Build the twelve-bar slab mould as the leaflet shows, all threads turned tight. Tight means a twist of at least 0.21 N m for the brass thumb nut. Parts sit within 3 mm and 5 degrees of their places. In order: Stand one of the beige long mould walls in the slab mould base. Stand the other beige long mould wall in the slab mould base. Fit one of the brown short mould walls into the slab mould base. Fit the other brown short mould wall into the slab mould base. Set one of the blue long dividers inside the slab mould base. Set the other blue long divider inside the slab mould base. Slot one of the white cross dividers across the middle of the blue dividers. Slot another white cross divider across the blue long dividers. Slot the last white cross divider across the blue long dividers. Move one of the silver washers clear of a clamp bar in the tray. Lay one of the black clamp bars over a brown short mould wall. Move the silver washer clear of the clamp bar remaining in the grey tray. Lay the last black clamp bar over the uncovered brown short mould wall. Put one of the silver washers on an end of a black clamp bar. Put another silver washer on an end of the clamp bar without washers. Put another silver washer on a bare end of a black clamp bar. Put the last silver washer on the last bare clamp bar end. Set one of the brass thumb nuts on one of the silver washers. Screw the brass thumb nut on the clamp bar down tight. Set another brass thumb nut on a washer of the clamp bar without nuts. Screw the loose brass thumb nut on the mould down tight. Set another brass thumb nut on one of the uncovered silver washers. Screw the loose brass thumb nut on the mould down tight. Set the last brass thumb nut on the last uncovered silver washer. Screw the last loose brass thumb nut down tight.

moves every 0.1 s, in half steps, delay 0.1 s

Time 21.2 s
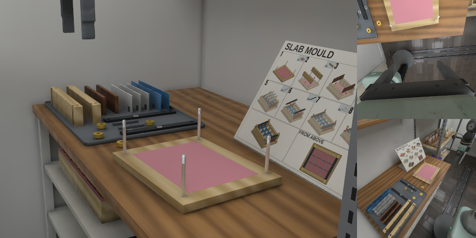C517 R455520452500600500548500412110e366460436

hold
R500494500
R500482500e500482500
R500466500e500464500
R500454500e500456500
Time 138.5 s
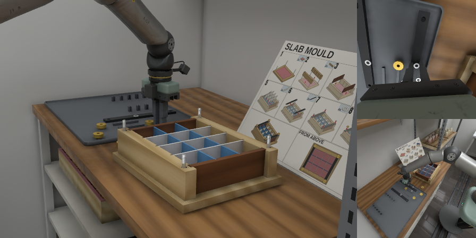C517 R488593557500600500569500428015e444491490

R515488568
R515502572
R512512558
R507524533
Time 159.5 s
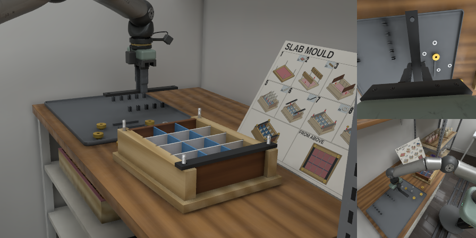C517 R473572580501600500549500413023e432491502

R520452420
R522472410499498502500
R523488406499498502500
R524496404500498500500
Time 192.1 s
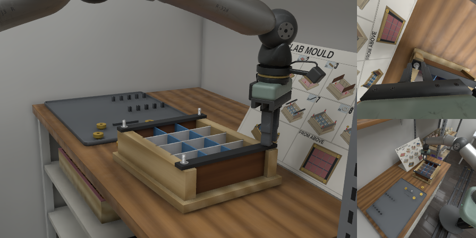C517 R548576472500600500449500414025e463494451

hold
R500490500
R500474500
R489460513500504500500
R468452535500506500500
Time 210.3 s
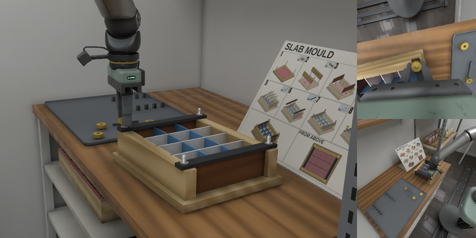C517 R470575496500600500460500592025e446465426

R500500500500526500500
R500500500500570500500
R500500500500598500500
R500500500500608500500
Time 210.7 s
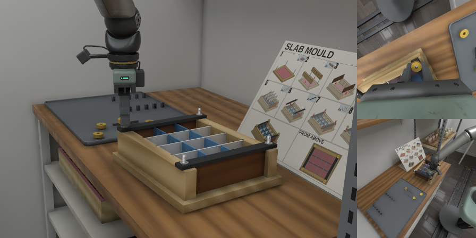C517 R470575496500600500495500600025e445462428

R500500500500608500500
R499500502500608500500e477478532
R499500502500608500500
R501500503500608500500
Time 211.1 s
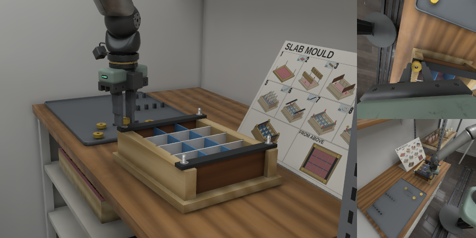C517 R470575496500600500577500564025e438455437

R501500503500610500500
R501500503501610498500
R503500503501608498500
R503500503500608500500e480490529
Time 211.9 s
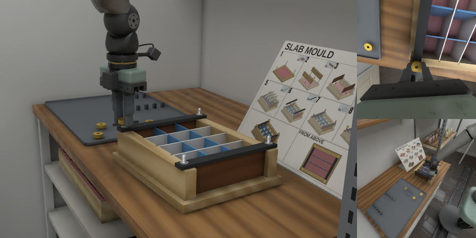C517 R469575496500600500555500417025e427450452

R506500502501608498500
R506500502501610498500e484496524
R506498500499610497500
R506498500501608498500
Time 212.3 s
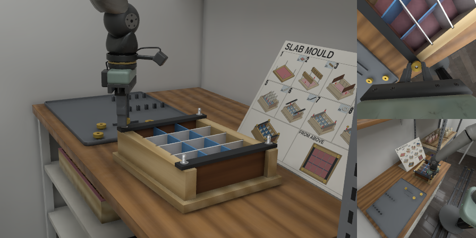C517 R469575496500600500485500401025e424449456

R506498500501608498500
R506498500498608499500
R505498498498608499500
R505498498499610497500
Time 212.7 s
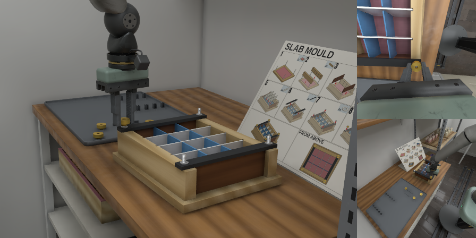C517 R469575496500600500411500454025e419448464

R505498498499610497500
R503498497500608500500
R503498497500608500500e485502522
R503498497498608499500
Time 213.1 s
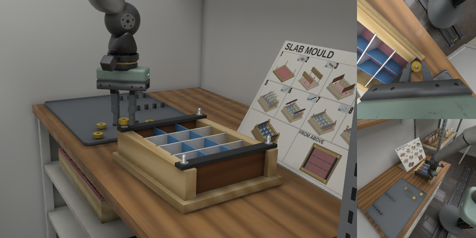C517 R470575497500600500406500535025e415449470

R503498499498584499500
R501498498498540499500
hold
hold
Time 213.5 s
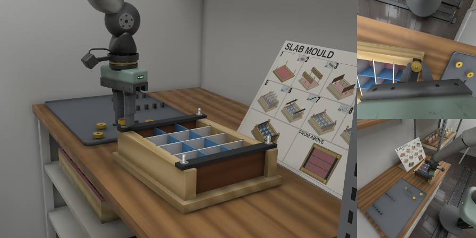C517 R470575496500600500427500568025e414449473

R501498498500498500510
R501498498500498500509
hold
R500500500498500499500
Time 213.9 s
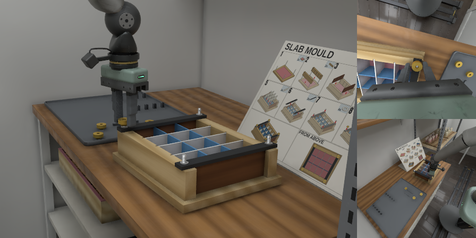C517 R470575496500600500426500567034e414449473

R500500500498492499500
R500500500500454500500
R500500500500412500500
R500500500500394500500
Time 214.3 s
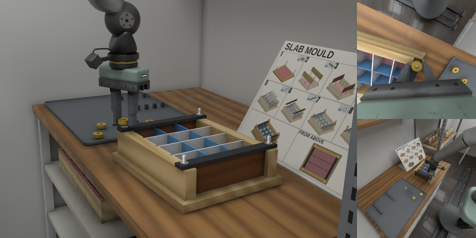C517 R470575496501600500407501538034e415449471

R498500499500392500500
R500500500499392502500e521498467
R500500500499392502500
R500502500500392500500
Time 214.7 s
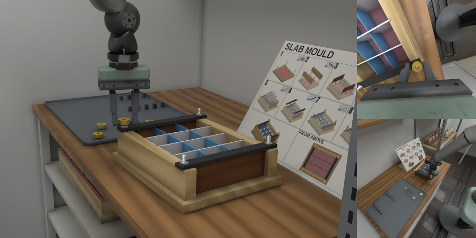C517 R470575496500600500410500457034e419448464

R500500500500392500500
R500500500500392500500
R500500500500392500500
R498500499499392502500
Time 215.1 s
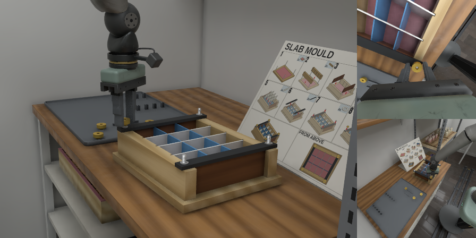C517 R470575496501600500472500404034e423448459

R500500500499392502500
R502500501500392500500e524506466
R500500500500392500500
R500500500500392500500
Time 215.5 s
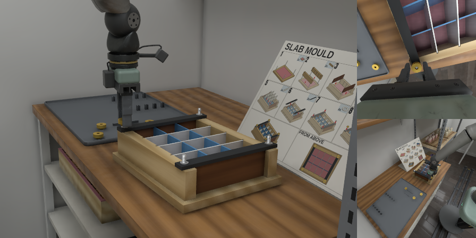C517 R470575496500600500552500415034e428450452

R500502500500392500500
R500500500500392500500
R500500500500392500500
R500500500500392500500
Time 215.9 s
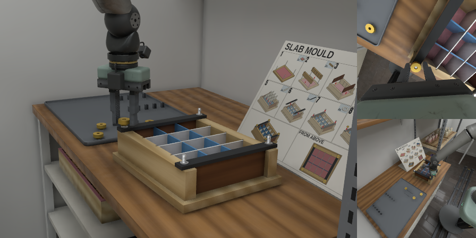C517 R470575496501600500598500482034e432452445

R500500500500390500500
R500500500500392500500e527518463
R500500500500392500500
R501500498498392499500
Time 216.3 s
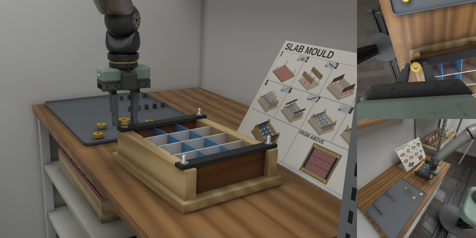C517 R470575496500600500579500561034e437455438

R498500499498392499500
R499502502500392500500
R500502500499398502500e528528461
R500500500500434500500
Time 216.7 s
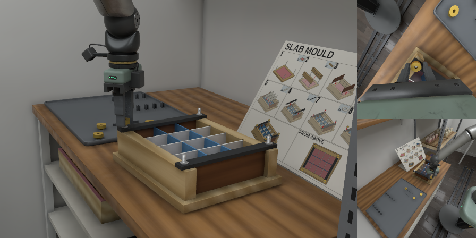C517 R470575496500600499510500600034e443461430

R500500500500472500500
R500500500500490500500
hold
R500500500
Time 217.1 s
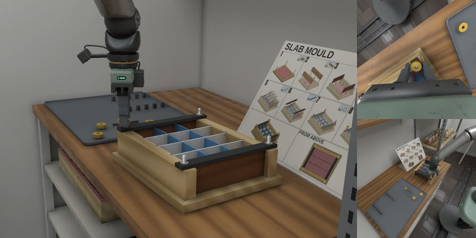C517 R470575496501600500496500600034e444462429

R500500500500502500466
R500500500
hold
hold
R500500500500508500500
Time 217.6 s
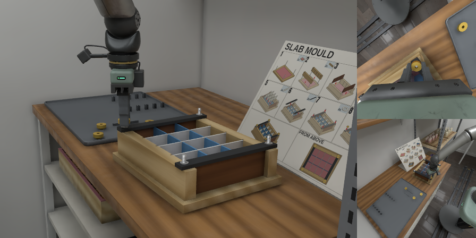C517 R470575496501600500497500600025e444462429

R500500500500546500500
R500500500500586500500
R500500500500604500500
R499500502500608500500
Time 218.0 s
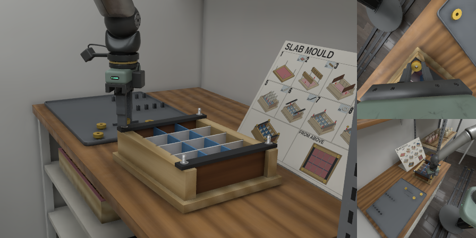C517 R470575496500600500540500591025e440457434

R499500502500608500500
R501500503501610498500e478482530
R501500503501610498500
R501500503503608499500
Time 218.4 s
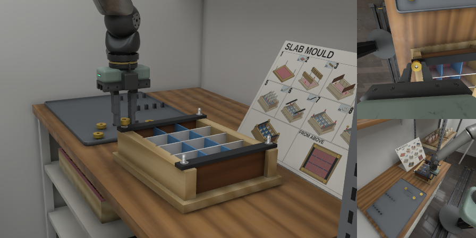C517 R470575496500600499595500531025e435453442

R503500503501608498500
R503500503501608498500
R505500504501608498500
R505500504501608498500
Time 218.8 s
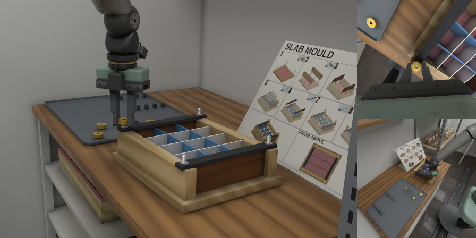C517 R469575496500600499587500450025e430450449

R505500504501610498500
R506498502501610498500
R506498502501608498500
R506498502499608497500e484496524
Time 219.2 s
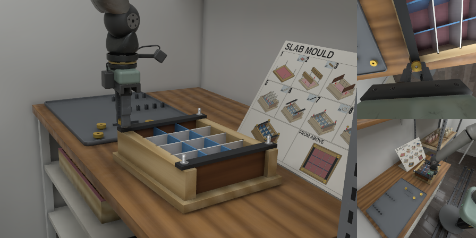C517 R469575496499600500521500402025e425449456

R506498500499610497500
R506498500501610498500
R506498500499608497500
R507498498499608497500
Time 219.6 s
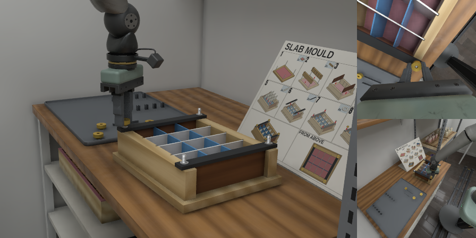C517 R469575496500600500441500419025e421448461

R505498498501608498500
R505498498501610498500
R505498498498608499500
R503498497498608499500
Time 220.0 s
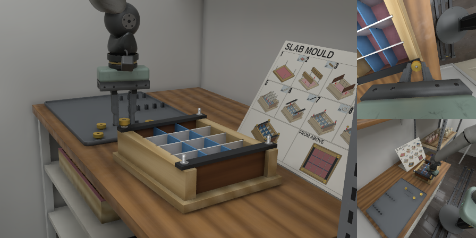C517 R469575497500600500401500490025e417449468

R503498497499608497500
R503498497498602499500
R501498496498562499500
R501498498499520497500
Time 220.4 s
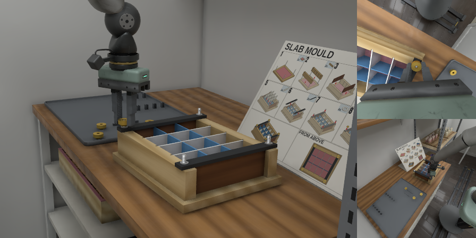C517 R470575497500600500418500557025e414449473

hold
R501498498500500500500
hold
hold
R501498498500500500510
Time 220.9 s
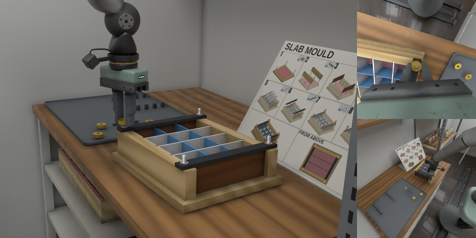C517 R470575496500600500423500564025e414449473

R501498498498500499509e503498493
Re502498494
R500500500500498500500
R500500500500492500500
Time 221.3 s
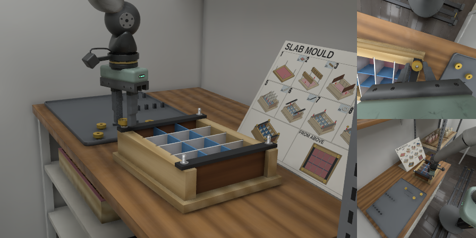C517 R470575496501600500423501564034e414449472

R500500500500454500500
R500500500500412500500
R498500499499394502500
R498500499499392502500
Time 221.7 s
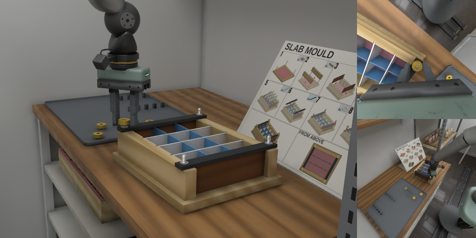C517 R470575496500600500401500513034e416448469

R500500500500392500500
R500500500500392500500
R500500500500392500500
R500500500500390500500
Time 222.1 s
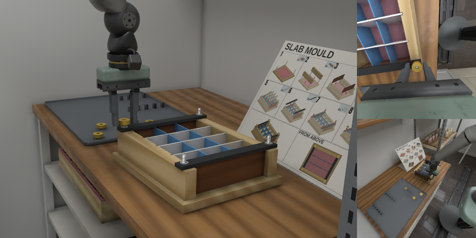C517 R470575496501600500423500436034e420448463

R500500500499390502500
R500502500499392502500e523504468
R500502500500392500500
R500500500500392500500
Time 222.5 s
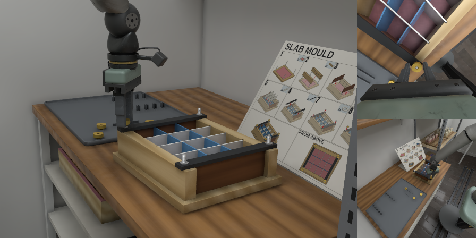C517 R470575496500600500487500401034e423449458

R500498500500392500500
R500500500499392502500
R500500500499392502500
R500500500500392500500e524510466
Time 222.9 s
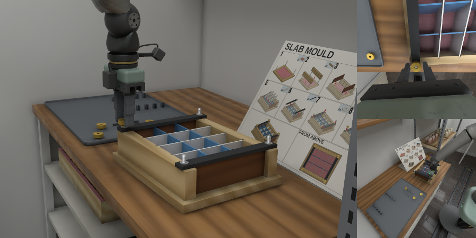C517 R470575496500600500572500431034e429450450

R500500500500392500500
R500500500500392500500
R500502500500392500500
R500500500500392500500
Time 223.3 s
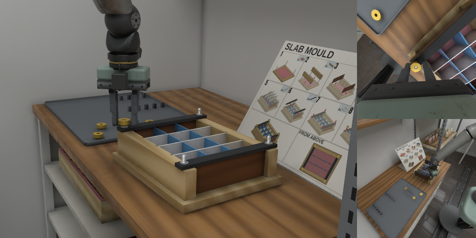C517 R470575496500600500600500497034e432452445

R500500500500392500500
R500500500500392500500
R500500500500392500500e528524461
R500500500500392500500
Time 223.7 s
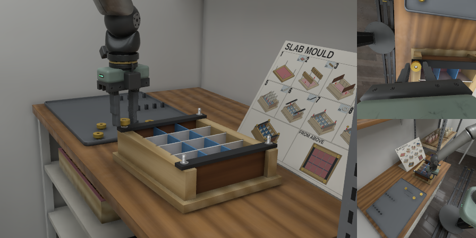C517 R470575496500600500561500579034e439457435

R500500500500392500500
R500500500500398500500
R500502500500432500500
R500500500500470500500
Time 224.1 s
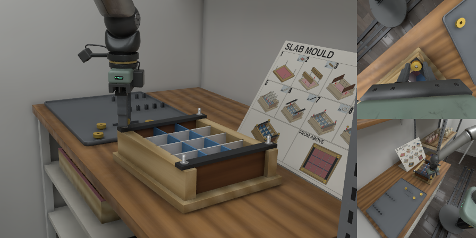C517 R470575496500600500496500600034e444461429

R500500500500490500500
hold
hold
R500500500500502500466
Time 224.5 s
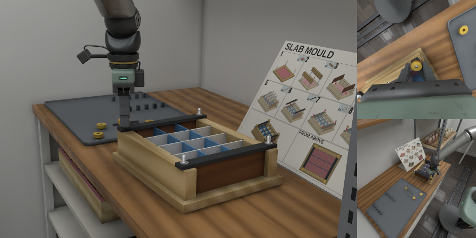C517 R470575496500600500491500600034e444462429

hold
hold
hold
R500500500500508500500
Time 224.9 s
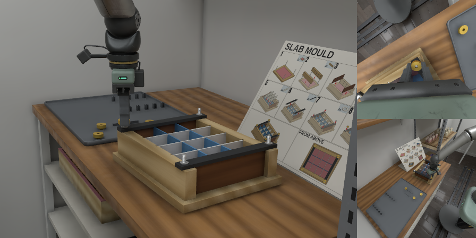C517 R470575496500600500491500600025e444462429

R500500500500546500500
R500500500500586500500
R499500502500604500500e478478530
R499500502500608500500
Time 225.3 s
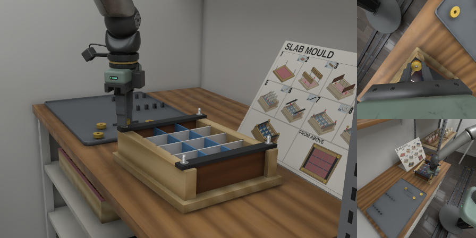C517 R470575496500600500536500593025e441459432

R499500502500610500500
R501500503500608500500
R501500503500608500500
R500500504501608498500
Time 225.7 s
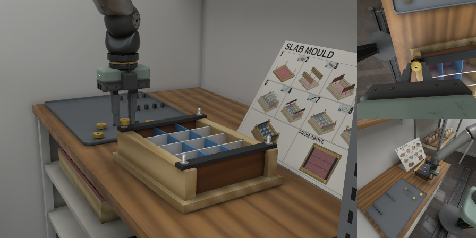C517 R470575496500600500597500526025e435453441

R502500505501608498500
R502500505501610498500
R505500504501610498500e483490528
R505500504501608498500
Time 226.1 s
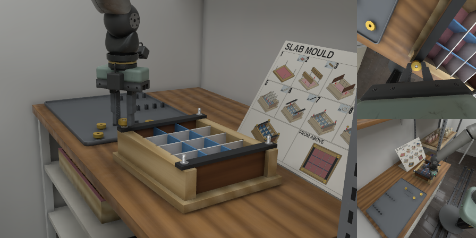C517 R469575496500600499584500445025e430451448

R505500504501608498500
R505500504501608498500
R506500502501608498500
R507500503501608498500
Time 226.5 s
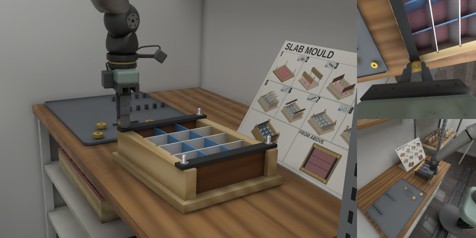C517 R469575496499600500516500401025e425449455

R508500501501610498500
R506498500499610497500
R506498500499608497500
R507498498499608497500e484498524
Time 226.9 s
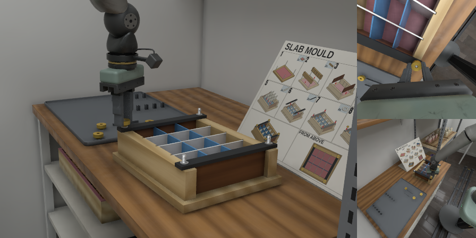C517 R469575496500600500446500416025e422448460

R507498498499610497500
R505498498499610497500
R505498498499608497500
R503498497498608499500
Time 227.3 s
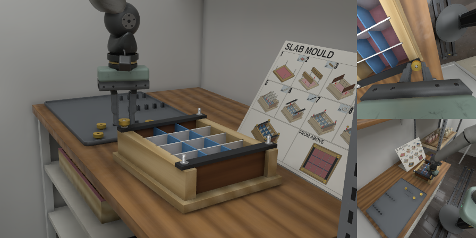C517 R470575497500600500400500494025e418448467

R503498497498608499500
R503498497498602499500
R501498496500562500500
R501498498500520500500
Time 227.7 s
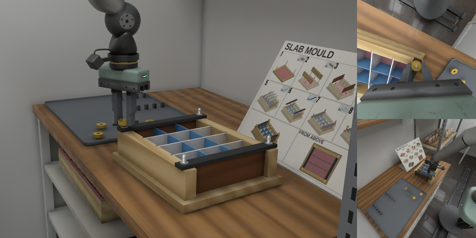C517 R470575497500600500419500559025e414449473

hold
R501498498498500499500
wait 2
R501498498500500500510
R501498498500500500509
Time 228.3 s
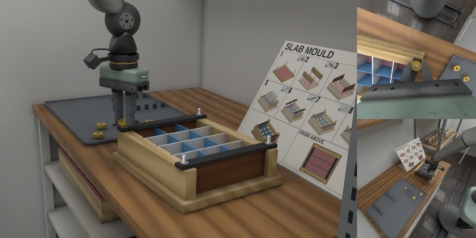C517 R470575497500600500420500560025e414449473

hold
hold
R500500500498492499500
R500500500500452500500
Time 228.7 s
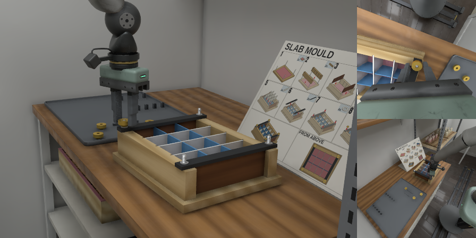C517 R470575496500600500420500560035e414449473

R500500500500412500500e518496470
R501500498500396500500
R498500499500392500500
R497500501500392500500
